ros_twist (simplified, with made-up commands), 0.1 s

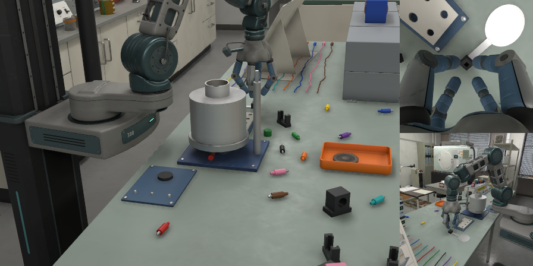R 390 364 60, 0 0 -100, -13 99 0, 36, tips 0 -27 157, 27 0 157, 0 27 157, -27 0 157. Base. Camera 904 -1099 567, -40 83 -39, 91 42 -4

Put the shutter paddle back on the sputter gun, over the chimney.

twist: {linear: {x: 0.000, y: 0.001, z: -0.003}, angular: {x: 0.00, y: 0.00, z: 0.00}}
gripper: {position: 0.036}
thumb: {thumb_x: 0.000, thumb_y: 0.000, thumb_z: 0.000}
index: {index_x: 0.000, index_y: 0.000, index_z: 0.000}
middle: {middle_x: 0.000, middle_y: 0.000, middle_z: 0.000}
ring: {ring_x: 0.000, ring_y: 0.000, ring_z: 0.000}
cmd_vel: {linear: {x: 0.000, y: 0.000}, angular: {z: 0.00}}
